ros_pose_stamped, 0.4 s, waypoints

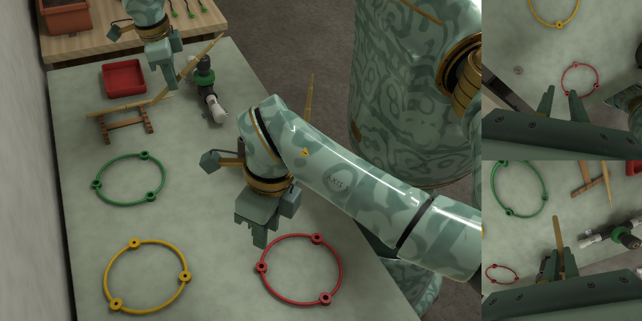R 546 -126 195, -18 0 -98, -5 -100 1, 11. L 433 308 204, 0 0 -100, -65 -76 1, 28. Base. Camera 546 719 793, -12 -69 -71, -98 18 0
right_pose: {position: {x: 0.5459, y: -0.1255, z: 0.1948}, orientation: {x: 0.996, y: -0.025, z: -0.089, w: 0.001}}
right_gripper: {position: 0.0108}
left_pose: {position: {x: 0.4335, y: 0.3076, z: 0.2040}, orientation: {x: 0.938, y: -0.346, z: -0.002, w: 0.002}}
left_gripper: {position: 0.0282}
base: {forward: 0.0000, left: 0.0000, turn_left: 0.000}

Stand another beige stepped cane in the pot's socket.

right_pose: {position: {x: 0.4737, y: -0.0685, z: 0.2418}, orientation: {x: 0.952, y: -0.102, z: -0.286, w: -0.030}}
right_gripper: {position: 0.0000}
left_pose: {position: {x: 0.4335, y: 0.3075, z: 0.2041}, orientation: {x: 0.940, y: -0.342, z: -0.002, w: 0.000}}
base: {forward: 0.0002, left: -0.0001, turn_left: 0.000}
